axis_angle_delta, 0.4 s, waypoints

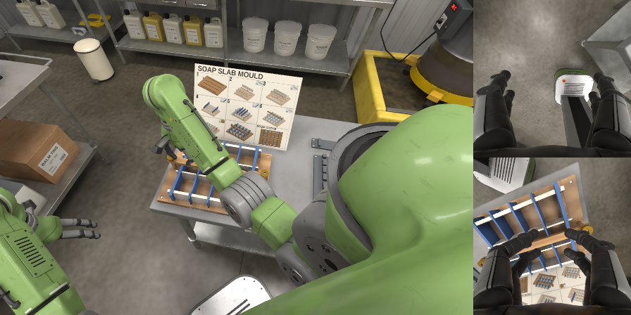R 534 -127 179, 0 0 -100, 89 45 0, 39, tips 19 -27 146, 18 28 146, -18 28 146, -18 -28 147. L 477 269 128, 0 0 -100, 0 -100 0, 126, tips 18 74 147, 18 -74 147, -18 -74 147, -18 74 147. Base. Head -33 55. Camera 94 -39 773, 48 -31 -82, -55 -84 0

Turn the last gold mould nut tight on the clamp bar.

done
